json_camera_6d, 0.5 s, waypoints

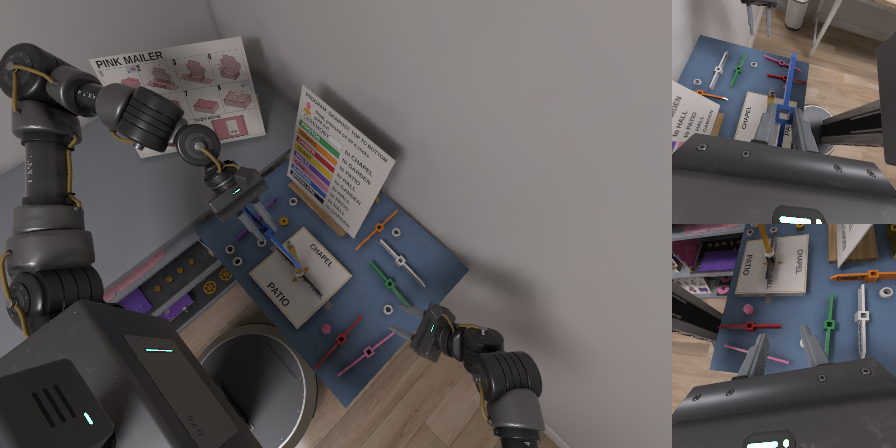R 154 230 778, -62 -7 78, 52 -79 34, 44. L -147 13 668, 47 74 47, -72 64 -28, 22. Base. Camera 961, 2 -38 -92
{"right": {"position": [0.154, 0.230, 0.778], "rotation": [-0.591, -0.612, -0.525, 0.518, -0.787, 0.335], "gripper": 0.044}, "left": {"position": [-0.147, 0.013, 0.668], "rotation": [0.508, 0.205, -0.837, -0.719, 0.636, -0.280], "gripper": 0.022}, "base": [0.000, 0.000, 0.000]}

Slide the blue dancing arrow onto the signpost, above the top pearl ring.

{"right": {"position": [0.154, 0.230, 0.778], "rotation": [-0.591, -0.613, -0.525, 0.518, -0.787, 0.335], "gripper": 0.044}, "left": {"position": [-0.105, 0.028, 0.667], "rotation": [0.509, 0.205, -0.836, -0.718, 0.638, -0.280], "gripper": 0.000}, "base": [0.000, 0.000, 0.000]}
